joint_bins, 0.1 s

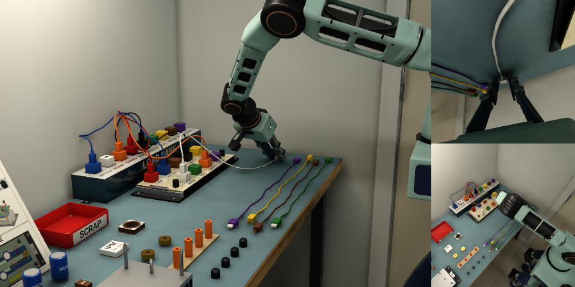R joints -20 67 -43 92 -8 38 -73, 505 -286 24, -17 -69 -71, 97 -24 1, 26. Torso joints 378. Base. Camera 20 1166 479, 41 -87 -27, -91 -42 -1

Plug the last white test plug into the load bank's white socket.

128 128 128 128 128 128 128 48 128 128 128 128
